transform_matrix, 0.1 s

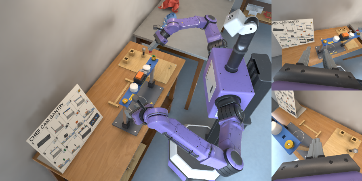R 481 -292 247, 63 28 -72, 41 -91 0, 1. L 546 318 406, 52 -57 -64, -74 -67 0, 42. Camera 488 899 1269, 5 -63 -78, -100 -9 1
right matrix: 0.662 0.410 0.628 0.481 0.296 -0.912 0.283 -0.292 0.689 -0.001 -0.725 0.247; gripper: 0.001
left matrix: 0.430 -0.740 0.516 0.546 -0.477 -0.672 -0.566 0.318 0.766 -0.003 -0.643 0.406; gripper: 0.042

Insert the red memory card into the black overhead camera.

right matrix: 0.705 0.218 0.675 0.518 0.158 -0.976 0.151 -0.242 0.691 0.000 -0.723 0.292; gripper: 0.000
left matrix: 0.431 -0.741 0.516 0.546 -0.476 -0.672 -0.567 0.318 0.766 -0.001 -0.642 0.406
